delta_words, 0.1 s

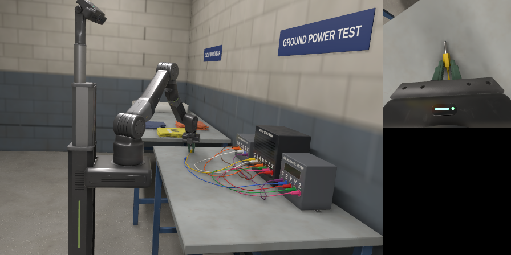R 33 514 2068, 8 94 34, 97 0 -23, 17. Base. Camera 1370, 1 17 99, 100 -7 0

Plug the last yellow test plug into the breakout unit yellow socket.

R left 1 up 17 near 5 tipaway 0 close 17 B500500500
